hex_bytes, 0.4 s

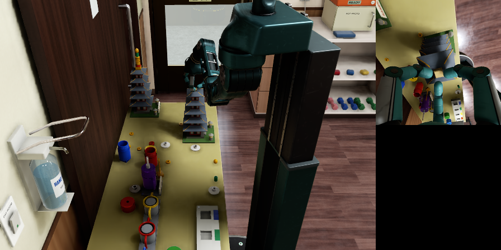R 25 814 1470, 2 100 -1, 72 -2 -70, 24, tips 0 -22 136, 17 10 136, -17 10 136. Base. Camera 1808, -1 57 82, 100 1 0

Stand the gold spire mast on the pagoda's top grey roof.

53A8B66EE7B78026CFEB180088A7CF7507A07A789C7A97B3800800800
